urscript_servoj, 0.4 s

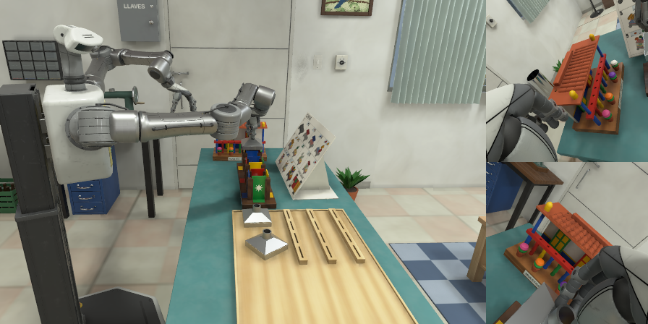R joints 85 21 -60 60 98 -62 -27, 760 97 188, 1 7 -100, 22 97 7, 19, tips 16 33 134, 26 68 135, 7 69 135, -11 46 60. L joints 92 96 -77 125 -104 74 -111, 512 333 265, 0 0 -100, -97 -25 0, 104, tips 9 10 133, 25 -112 135, 6 -113 135, -11 -113 131. Torso joints 693. Base. Camera 37 -1272 649, 42 84 -36, 90 -44 1
servoj([1.4760, 0.3674, -1.0386, 1.0508, 1.7039, -1.0795, -0.4699]) # right
rq_move(208) # right
set_thumb([0.016, 0.033, 0.134]) # right
set_index([0.026, 0.068, 0.135]) # right
set_middle([0.007, 0.069, 0.135]) # right
set_ring([-0.011, 0.046, 0.060]) # right
servoj([1.6039, 1.6708, -1.3394, 2.1805, -1.8086, 1.2881, -1.9456]) # left
rq_move(0) # left
set_thumb([0.009, 0.010, 0.133]) # left
set_index([0.025, -0.112, 0.135]) # left
set_middle([0.006, -0.113, 0.135]) # left
set_ring([-0.011, -0.113, 0.131]) # left
set_torso([0.693])
set_base([0.000, 0.000, 0.0000])

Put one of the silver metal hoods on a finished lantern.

servoj([1.4697, 0.3637, -1.0382, 1.0441, 1.7051, -1.0820, -0.4804]) # right
rq_move(244) # right
set_thumb([0.017, 0.051, 0.129]) # right
set_index([0.025, 0.060, 0.133]) # right
set_middle([0.006, 0.061, 0.132]) # right
set_ring([-0.011, 0.045, 0.061]) # right
